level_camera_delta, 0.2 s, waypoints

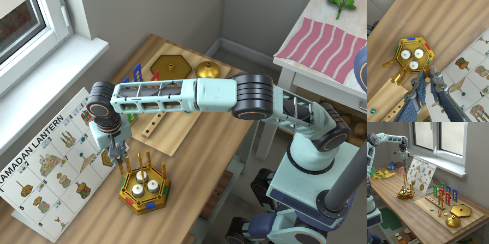R -185 997 586, 1 100 1, -88 1 -48, 10. Base. Camera 1242, 1 81 59, 100 -1 0

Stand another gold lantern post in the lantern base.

R495544494499499501490 B500500500
